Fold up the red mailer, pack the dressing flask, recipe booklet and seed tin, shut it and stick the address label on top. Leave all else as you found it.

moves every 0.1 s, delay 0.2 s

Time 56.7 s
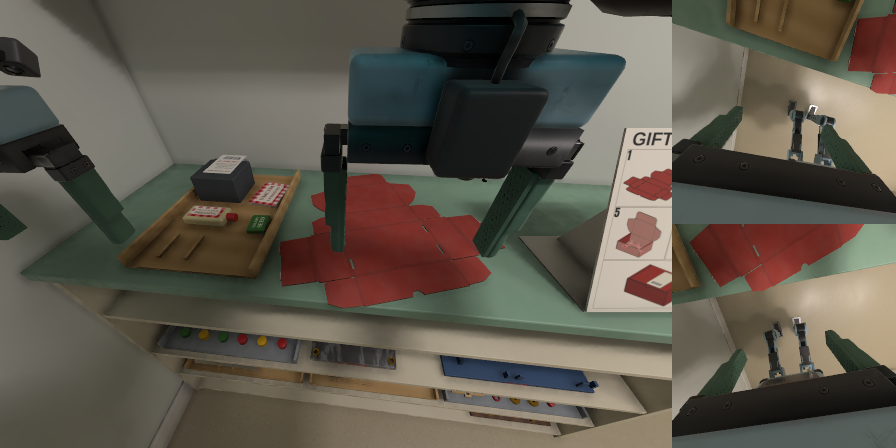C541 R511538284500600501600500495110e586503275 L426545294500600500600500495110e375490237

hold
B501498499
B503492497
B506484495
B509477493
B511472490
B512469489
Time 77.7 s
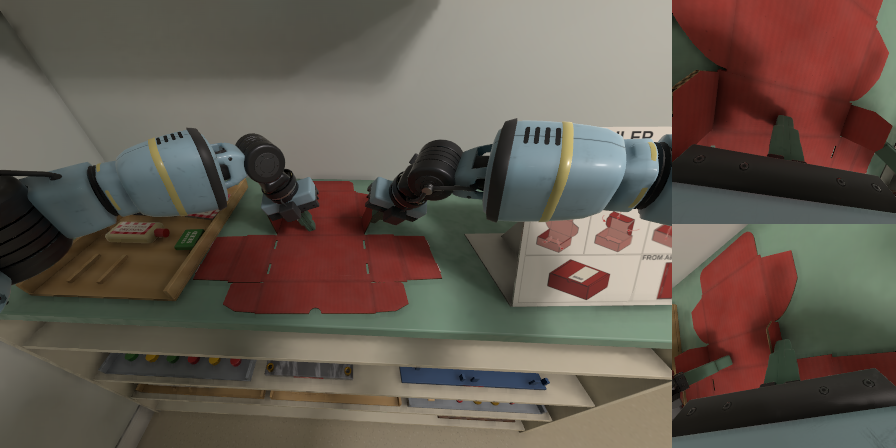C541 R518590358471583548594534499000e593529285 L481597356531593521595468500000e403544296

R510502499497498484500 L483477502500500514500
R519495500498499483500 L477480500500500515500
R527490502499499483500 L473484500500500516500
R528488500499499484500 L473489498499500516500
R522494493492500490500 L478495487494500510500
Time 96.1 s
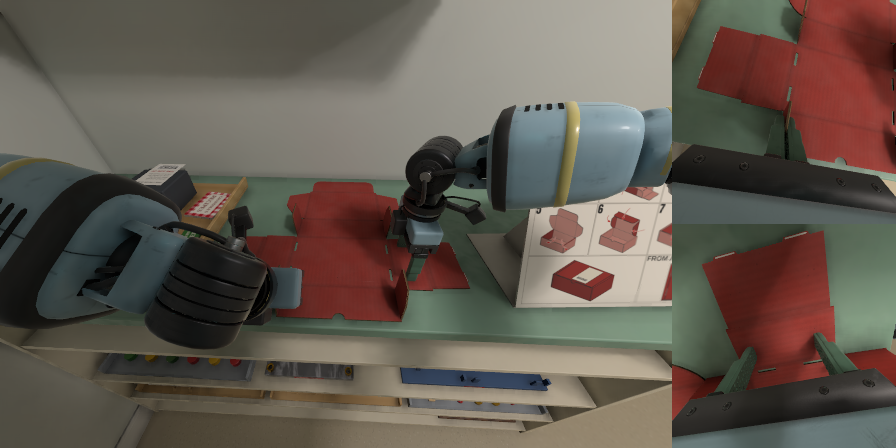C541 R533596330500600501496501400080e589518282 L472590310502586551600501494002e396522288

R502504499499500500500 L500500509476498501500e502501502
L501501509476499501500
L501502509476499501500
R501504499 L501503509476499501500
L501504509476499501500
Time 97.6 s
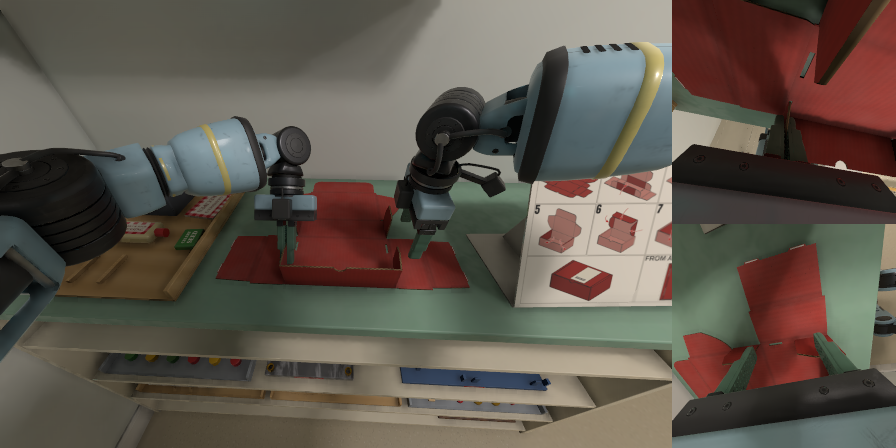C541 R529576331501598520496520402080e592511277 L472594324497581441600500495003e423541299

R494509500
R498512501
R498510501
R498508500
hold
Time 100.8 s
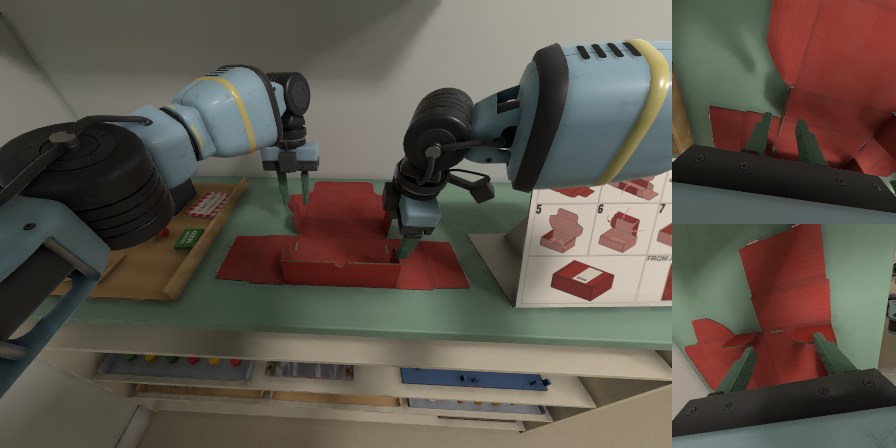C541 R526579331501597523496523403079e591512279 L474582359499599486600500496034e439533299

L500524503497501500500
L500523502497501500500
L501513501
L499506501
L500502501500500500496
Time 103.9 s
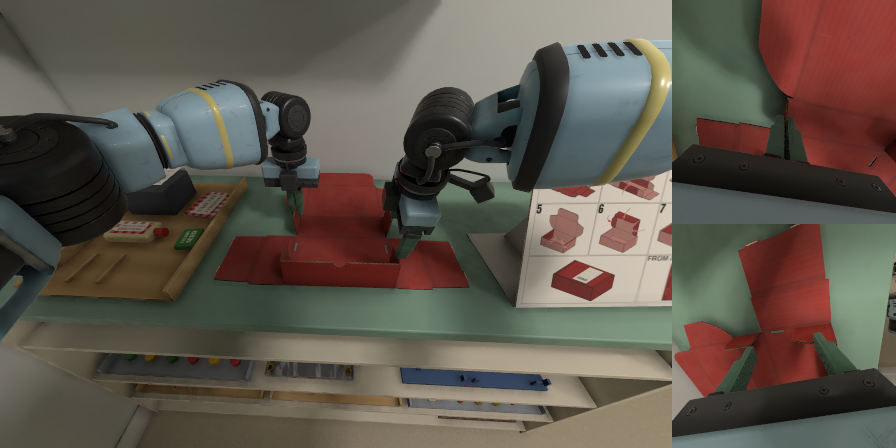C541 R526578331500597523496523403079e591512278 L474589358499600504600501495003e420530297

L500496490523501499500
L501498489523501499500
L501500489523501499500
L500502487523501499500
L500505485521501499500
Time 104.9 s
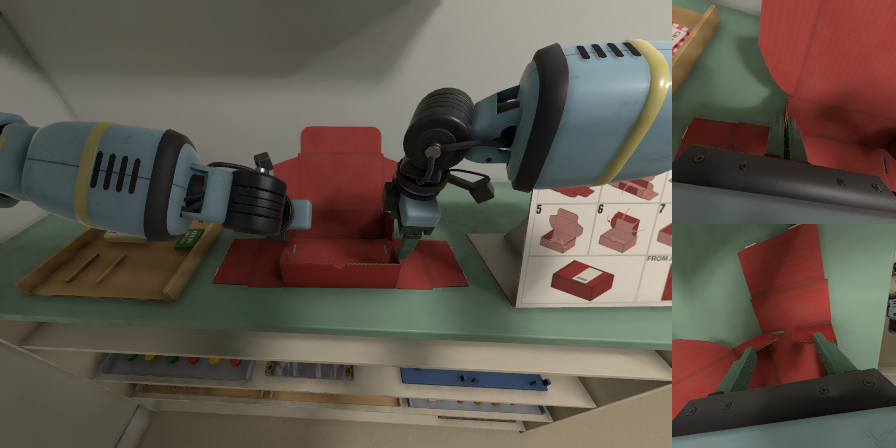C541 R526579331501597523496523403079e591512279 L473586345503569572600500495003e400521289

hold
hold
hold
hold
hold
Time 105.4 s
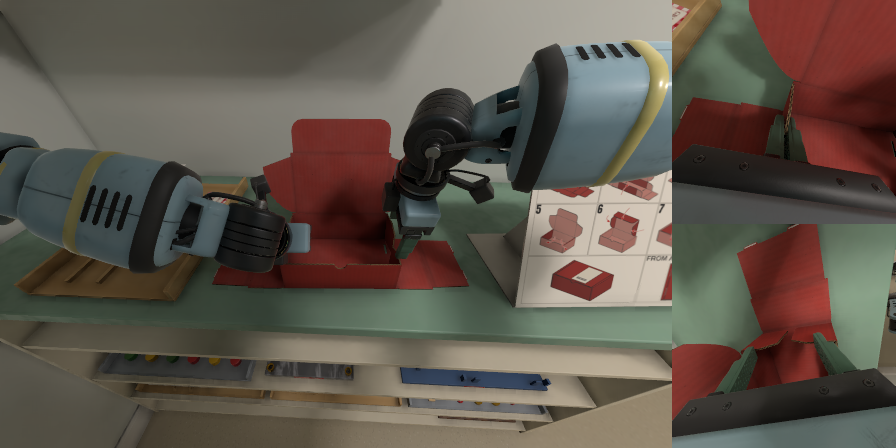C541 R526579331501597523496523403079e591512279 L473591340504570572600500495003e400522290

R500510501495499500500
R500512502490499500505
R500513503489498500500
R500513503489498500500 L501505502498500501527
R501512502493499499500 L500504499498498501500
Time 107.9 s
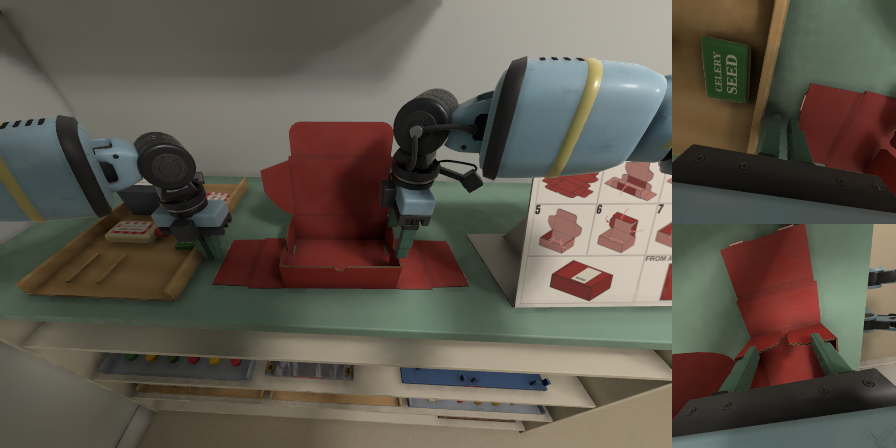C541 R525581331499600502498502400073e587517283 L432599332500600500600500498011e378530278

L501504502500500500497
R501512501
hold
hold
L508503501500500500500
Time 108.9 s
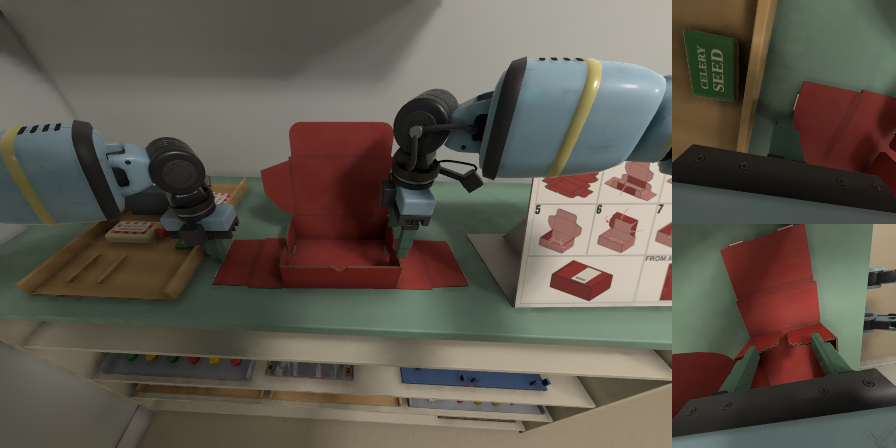C541 R526581331500600502498502400073e587517283 L435599332499600500600501499000e380530280

L511478502500500484500
L514479501500500482500e488502489
L518481501500500482500e489504490
L521484502500500482500e493504494
L525491502500500485500
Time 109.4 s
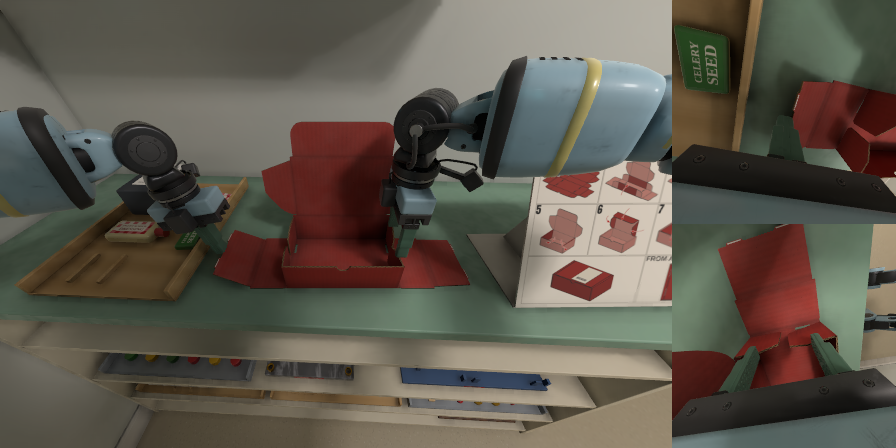C541 R526581331500600502498502400073e587517283 L441588331528596499596472499000e374531275

L527497502500500488500
L525503501
L521508501
L512516501500500505500
L502521501500500510500
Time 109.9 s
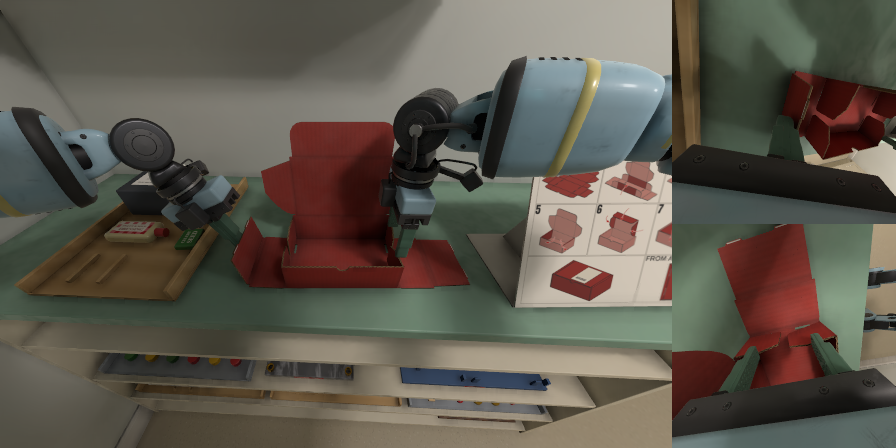C541 R525581331499600501498501400073e587518283 L453589331540592499592460499000e375534277

L496520501500500514500
L493518501500500516500
L494516501500500517500e517490511
L496515502500500516500e520488512
L499508502500500511500e515492509
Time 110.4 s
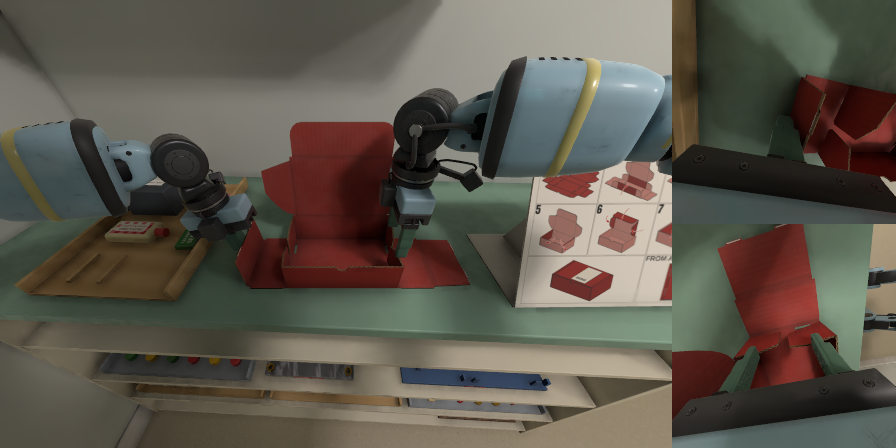C541 R525581331499600501498501400073e587517283 L450597331517599500599483499000e382531282

L502501501500500505500
L505494501
L508487502500500497500
L510483502500500491500
L509483502500500486500
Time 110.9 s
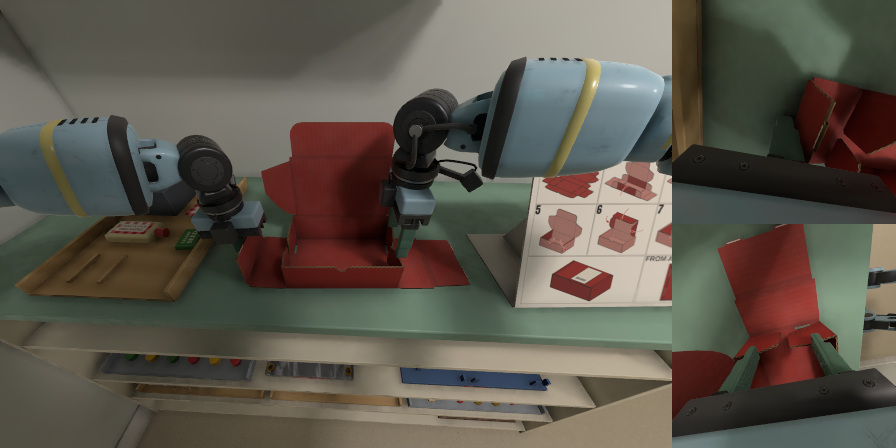C541 R525581331499600501498501400073e587518283 L452596331509600500600491499000e387528284

L511484502500500484500
L513485502500500484500
L516486501500500486500
L518488501500500490500
L519490501e506494503
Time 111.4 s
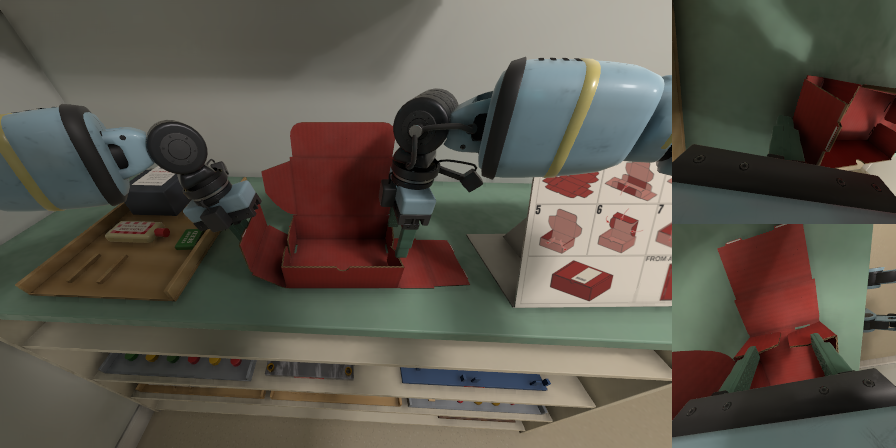C541 R526581331499600501498501400073e587518283 L459587331536593500593464499000e381531281

L517492501500500501500
L515490501500500506500
L512489501500500507500
L507492501500500505500
hold
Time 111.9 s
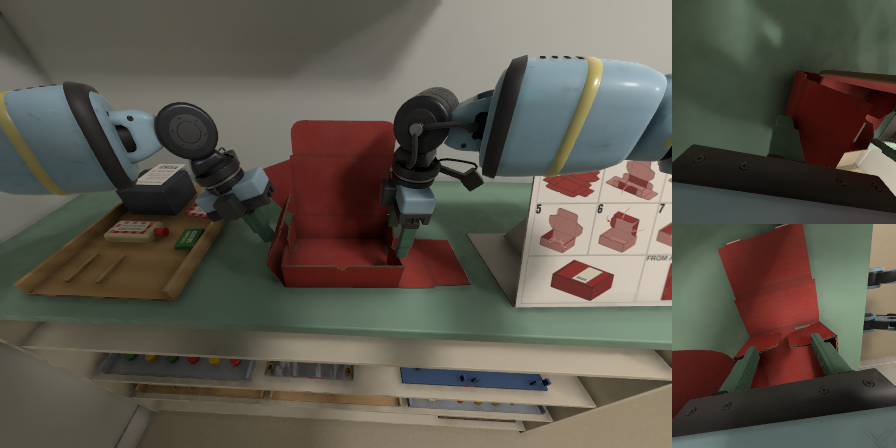C541 R526581331499600501498501400073e586517283 L466581331531595500595469499000e387526284

hold
hold
hold
L502499502
L511494503499500502500
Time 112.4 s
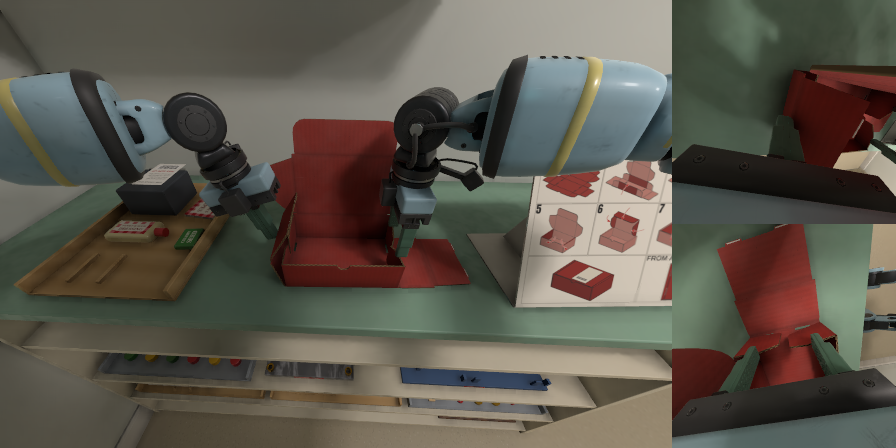C541 R526581331499600501498501400073e587517283 L466581331530595500595470499000e388525284

L520489504500500505538
L515491503500500504500
L505496502501500502500
L504504503504499500500
L510510504509498500500
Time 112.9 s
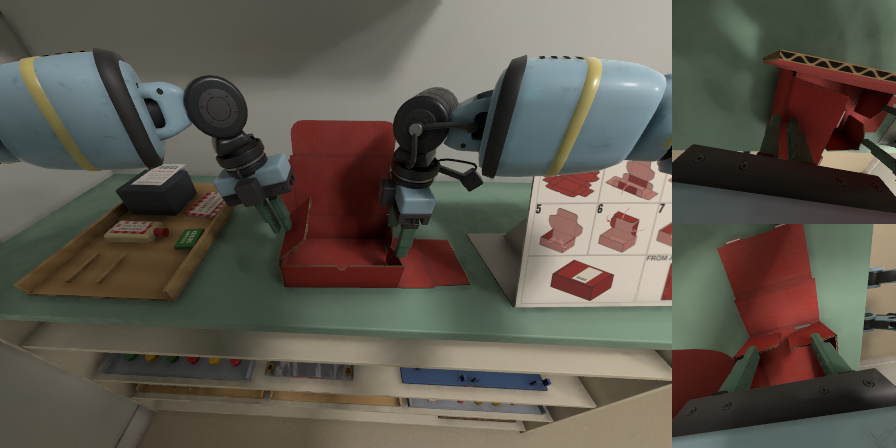C541 R525581331499600501498501400073e587517283 L472577332525597501597475499034e395522287

L511515506513497503500
L508517506514496506500e508489500
L504515505511497508500e511488501
L502513504507499509500
L501513504505499509500
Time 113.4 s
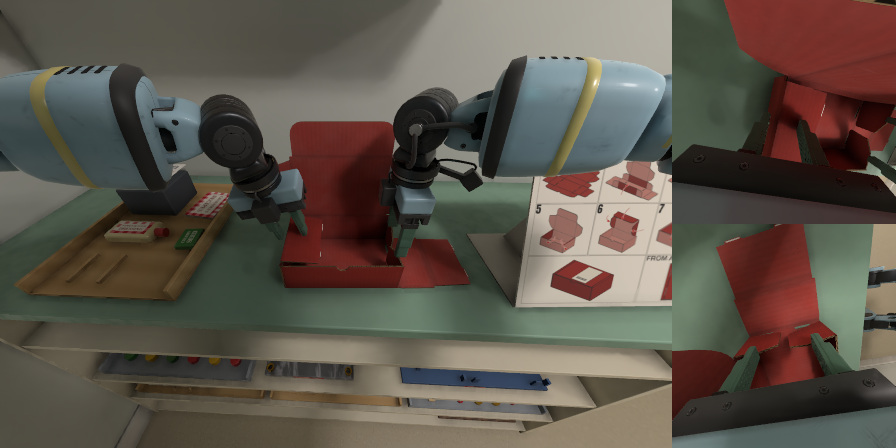C541 R525581331499600501498501400073e587518283 L476583333518596522598482499038e398518287

L501513504504499509500
L500512504505500509500
L499510505506500508497
L499510505507500507500
L498510505507500507500
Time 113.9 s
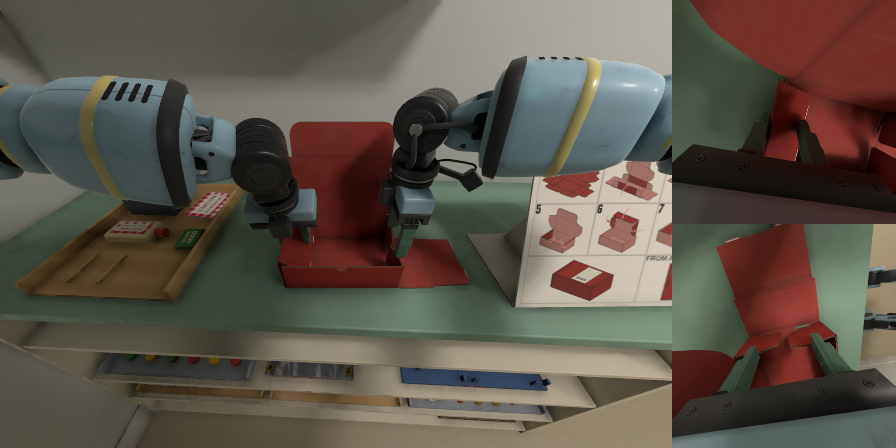C541 R525581331499600501498501400073e586518283 L476589335503595532600498498036e405516290

L497511506510500507500
L496510508514500507491
L495507507516500504500
L495506507516501500490e492511502
L494505508514500497490
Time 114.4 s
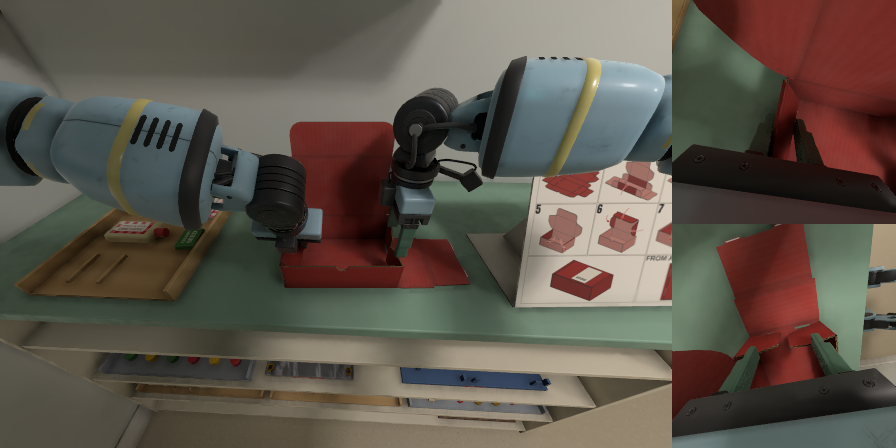C541 R525581331499600501498501400073e586518283 L475592337494585552600508498027e409515290

L494506507512500496493
L495507506507499497500
L497508505502499497492
R502511500 L497508504500499498485
R502510500498500499506
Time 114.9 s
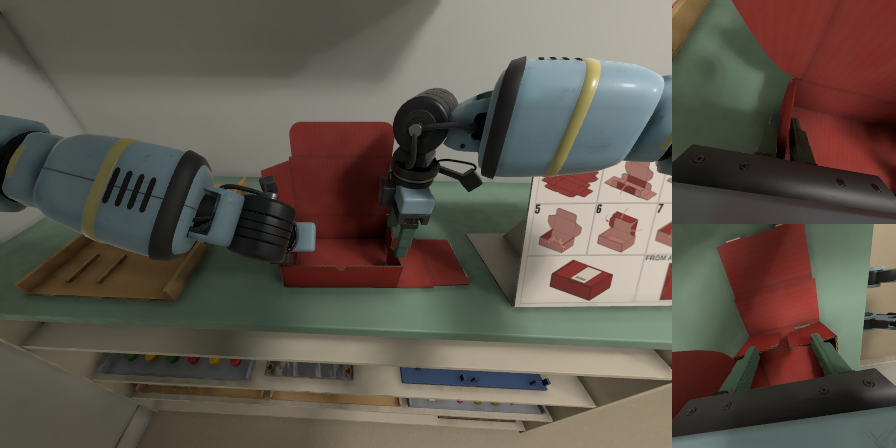C541 R525581331499600501498501400072e586518284 L474593339501576565600500498010e404520291

R502509500
R502508500
hold
hold
hold
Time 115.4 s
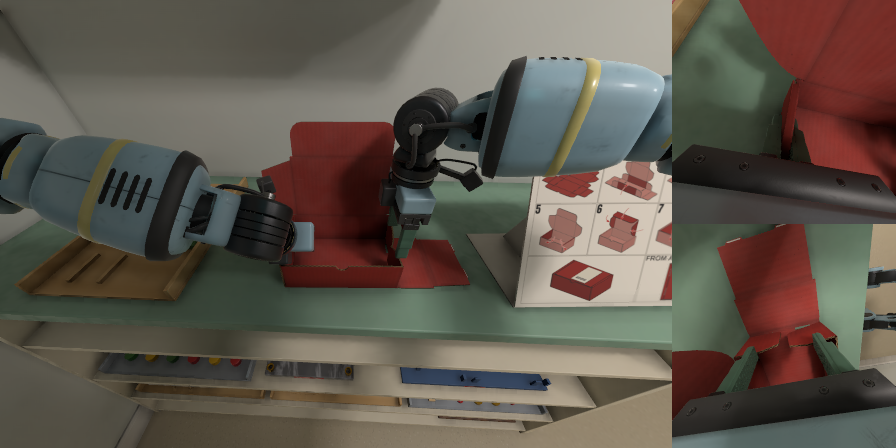C541 R525581331499600501498501400077e586518283 L473593339501576565600500498009e403520290

hold
L499507504501499500508
L499508504
L499509504
L499511504
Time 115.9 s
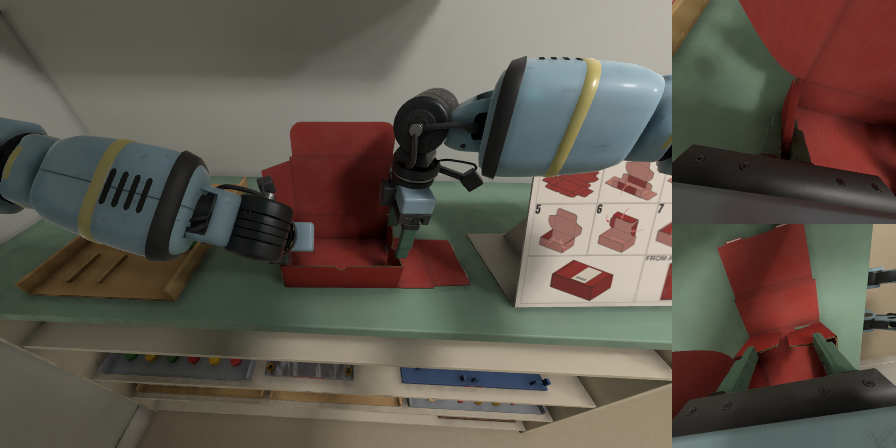C541 R525581331499600501498501400077e587518283 L474593339501576565600500498009e403520290

L499513504
L499515504500500500508
L499517503
L499517504
L499515504501500501508
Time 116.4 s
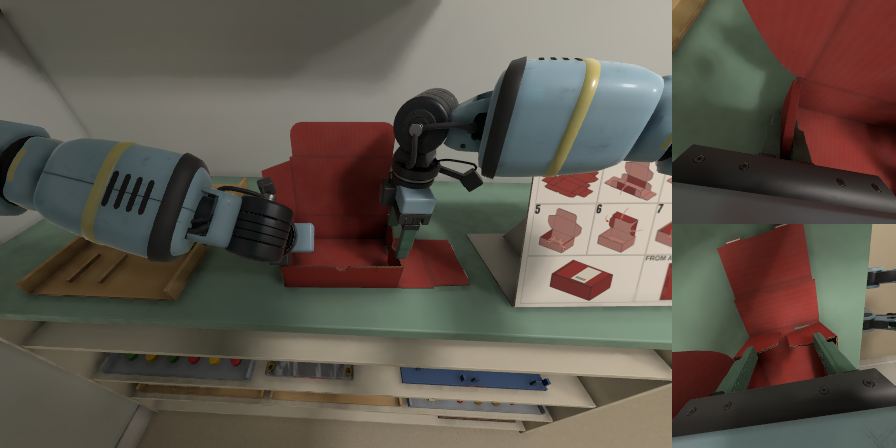C541 R525581331499600501498501400078e586518284 L474594339501576565600500499010e403521291

L499515504
L499515504502500500500
hold
hold
R504497500499499499500 L499511504502500500490
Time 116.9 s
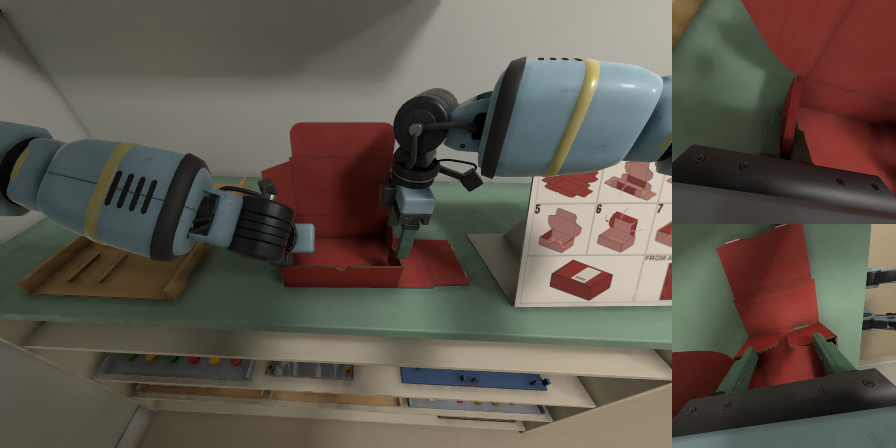C541 R526581331499600501498501400078e586518284 L474595339501577564600500499010e403521291

R508487497499498499500 L499507504
R516483485500496500500 L499503504
R523487474500491500460e529489481 L498500504
R522496480500483500460e525496485 L491499503e494497497
R518503492500475500460e517505493 L484499501
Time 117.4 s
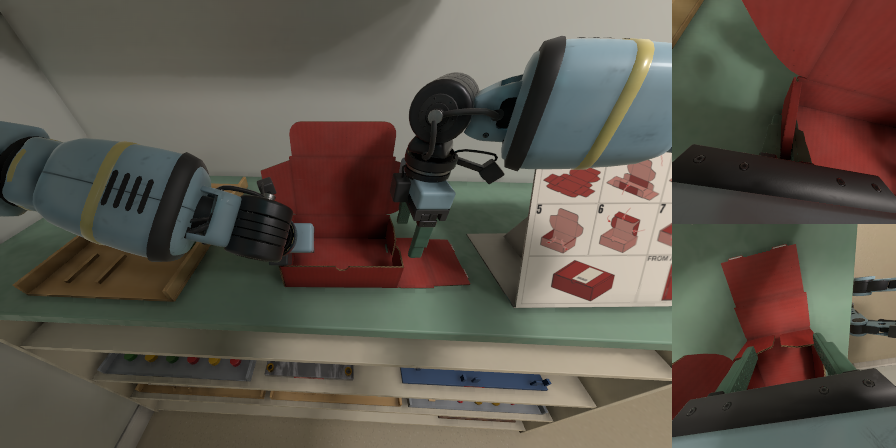C541 R532575324500600500505500400078e594514278 L473594338501577564600500498009e403521290

R514507500499471500460e512510498 L481500501501501500500
R512509503499470500460e508511500 L480501500
R511509506500471500466e507510500 L480501500500501500500e478507491
R511510506500471500500e506511501 L480501500500501501500e476514492
R510509506500471500500e506509500 L481500500501502501500
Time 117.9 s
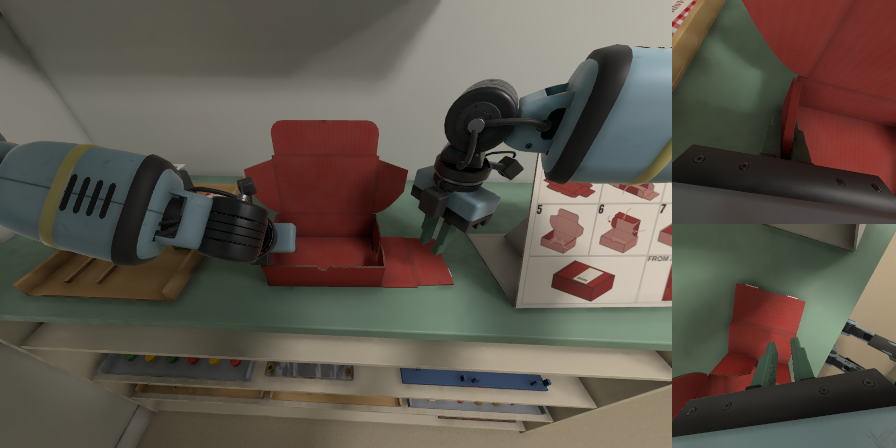C541 R540579323500600500559500419000e601518276 L462594339502576565600500497009e393521286

R510510506500471500500 L482501500
R511510506500471500500 L489503500
R511510506500471500500 L496505500
R511511506500471501500 L499508500501500501500
R510513506500472501500 L499509500
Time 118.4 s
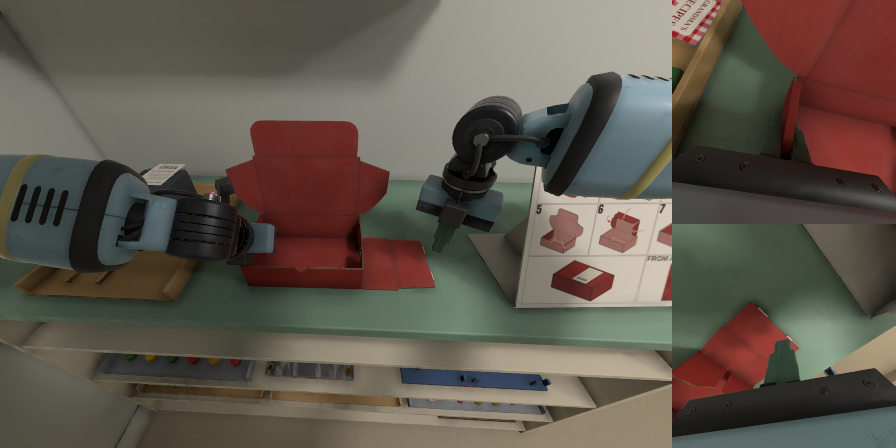C541 R546583326500600499590499457000e604524276 L457594339502576565600500496009e386524282

R508522505500475500500 L499509500502500501500
R506529504500481500500e502512502
R503523502500489500500
R500513501
R498509501
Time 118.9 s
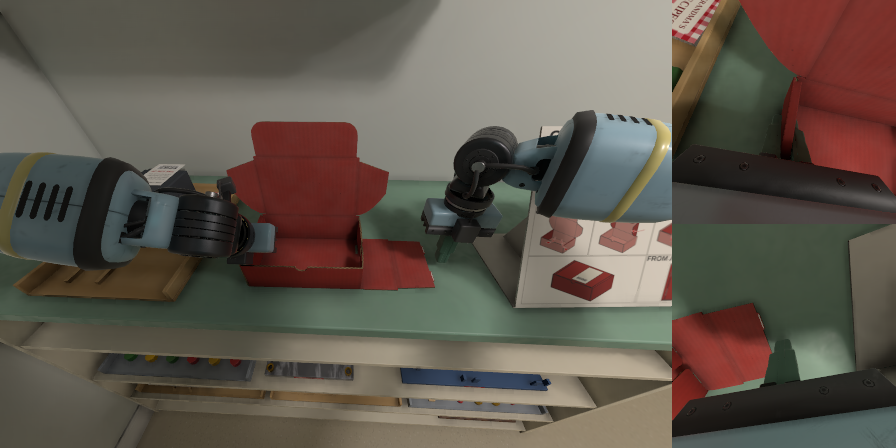C541 R550594328500600499600500495000e606531276 L457594339502577563600501496009e386524282

R497508501
hold
hold
R493502503
R487502505500499500500
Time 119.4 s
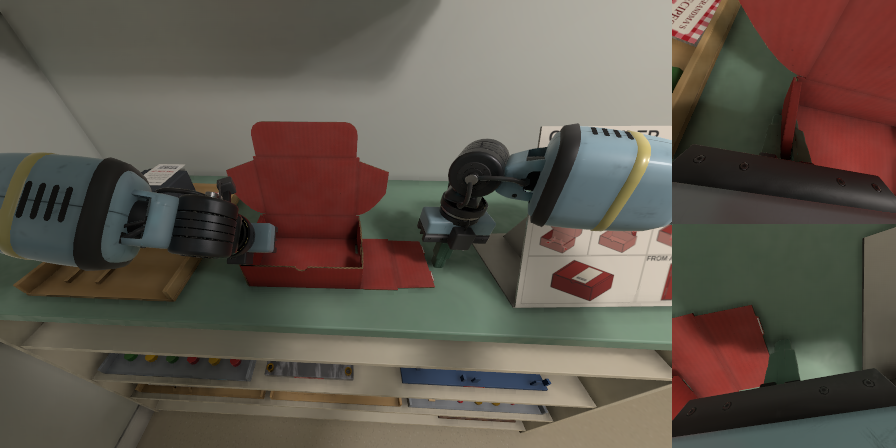C541 R549597329500600499600500496000e605532277 L457594339502577564600501496009e386524283

R488502504
R494500503500500501500
R495492501500500506500
R493483501501500512500
R490478501501500516500
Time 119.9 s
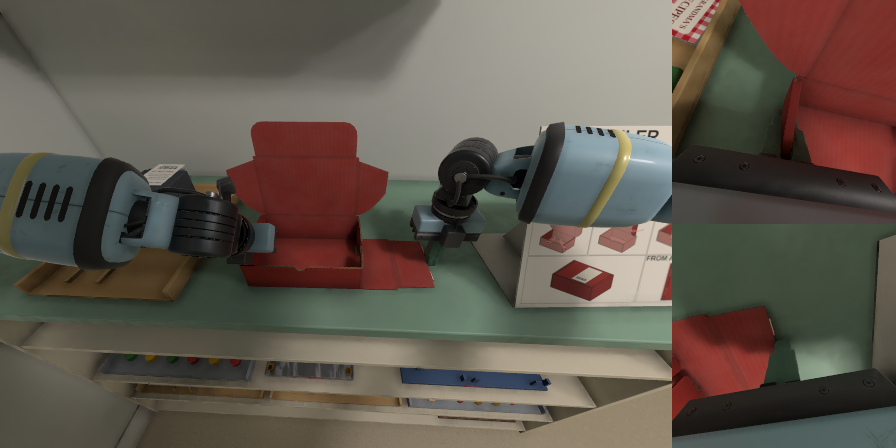C541 R545595330495600500600505496000e604532278 L456594339502577563600501496009e386524282

R487479501500500517500
R482481501500500518500
R479484501501500517500
R476490501501500515500e504506498
R474496501500501512500e498503502
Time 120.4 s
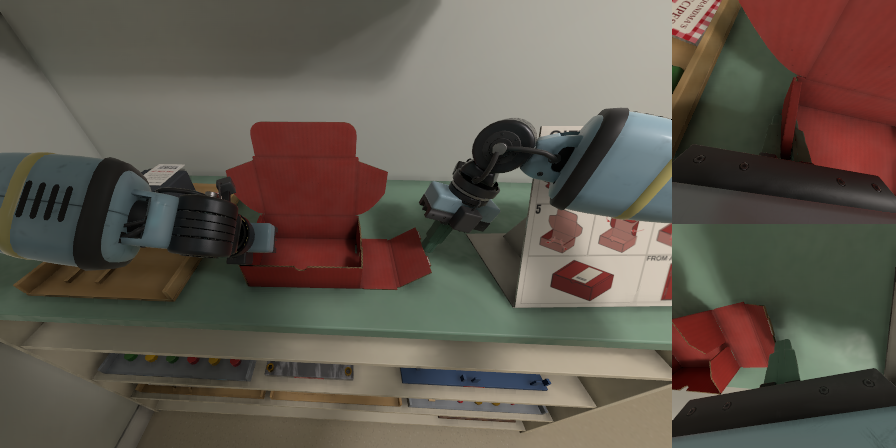C541 R538585330466594501594534497000e610535274 L456595339501577563600501496009e386524283

R475503501e494505506
R479508501500500501500e490503508
R488514501500500496500
R498520501500500490500
R504520500499500486500
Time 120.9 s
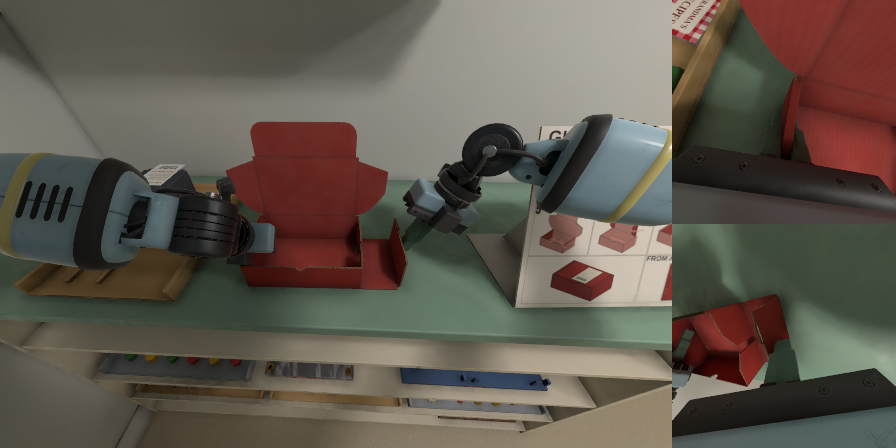C541 R529588331461592501592539496000e607536277 L456595339502577563600501496009e386524283

R506518500499499484500
R505516500500499483500
R504514500500500484500
R501508501500500489500
R498501501500500495500
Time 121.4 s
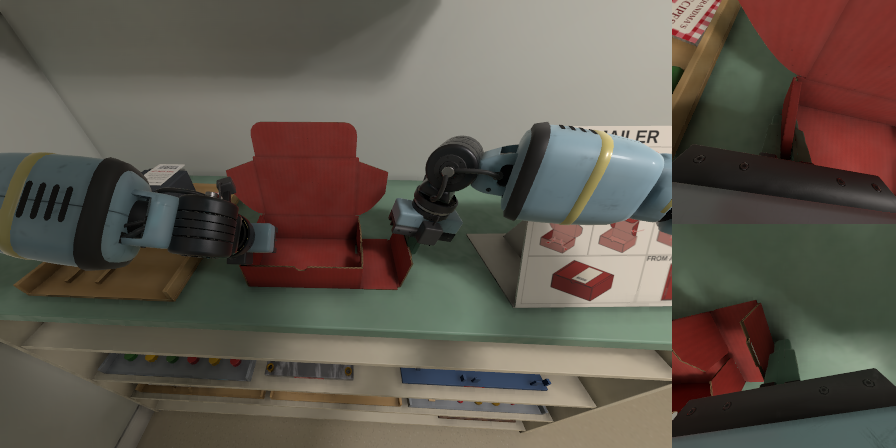C541 R531597330490600500599510497000e598533282 L456595339502577563600501496009e386524283

R495493501500500500500
R492487501500500503500
R491483501500501508500
R491482501500501513500
R490484502500500516500e515503492
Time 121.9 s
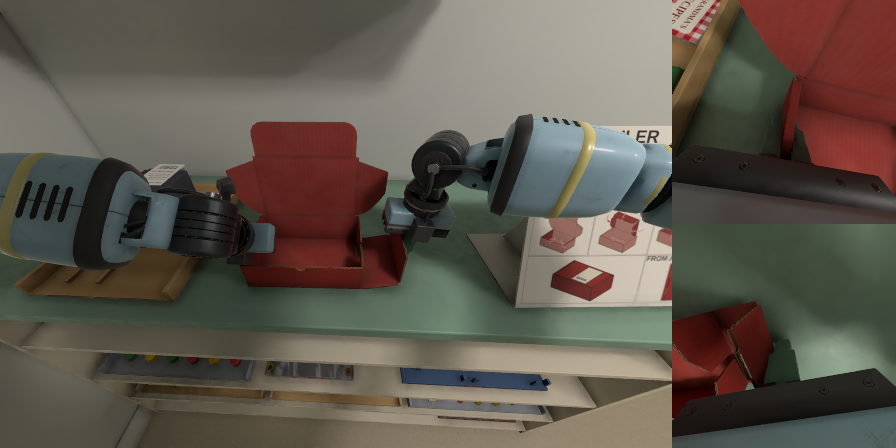C541 R528591331484599500599516496000e596532283 L456595339502577563600501496009e386524282

R488486502501500516500
R485487501501500514500
R483488501500500510500 L500508501
R482490502500500504500
R482491502500500498500
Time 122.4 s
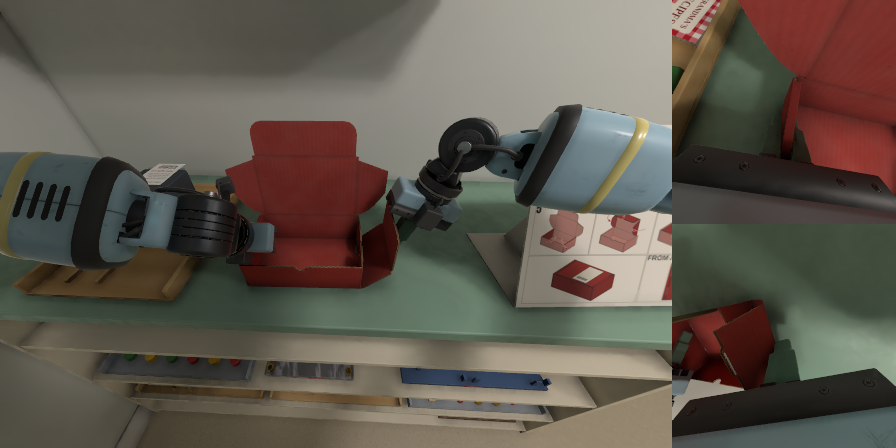C541 R522584331462592501592538496000e602534280 L456594339502577563600501496009e386524282

R485490501500500494500
R488489501500500493500
R494492501500500495500
R498497501
hold
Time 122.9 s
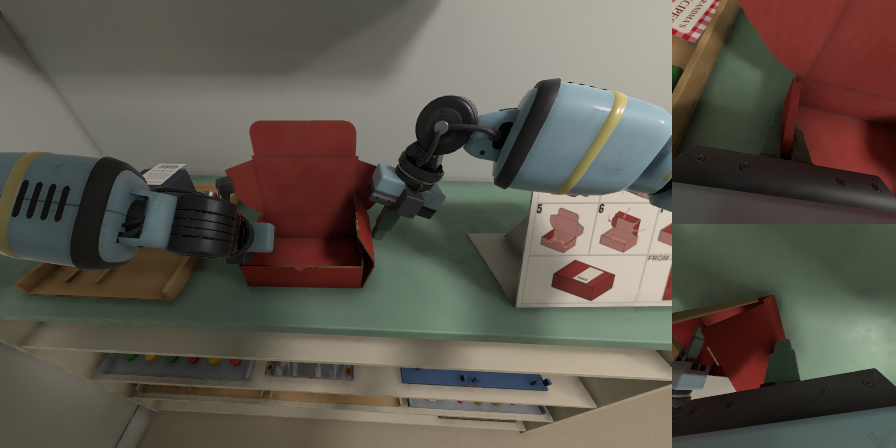C541 R515578331469595501595531497000e594529284 L457594339502577563600501496009e386524282

hold
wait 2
R499501502
hold
R499501502
hold
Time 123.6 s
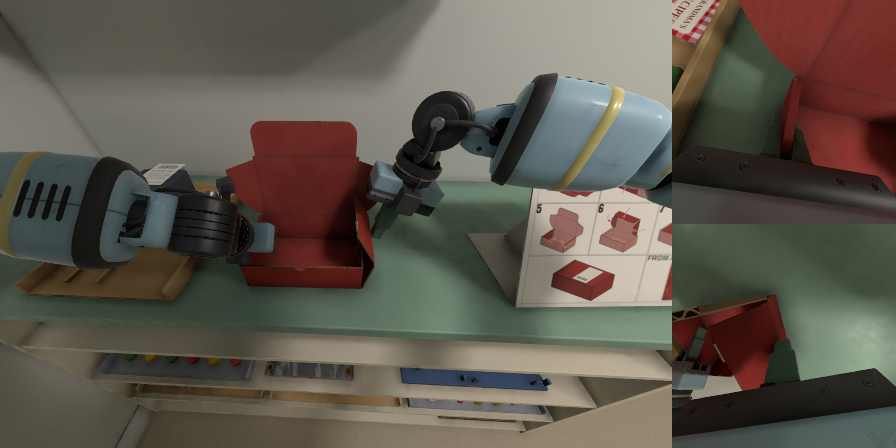C541 R515578331469595501595531497000e593529284 L456594339502577563600501496009e386524283

hold
R492495502500500497500
R485489502499500495538
R488490501500500496500
hold
R496503502504501500500
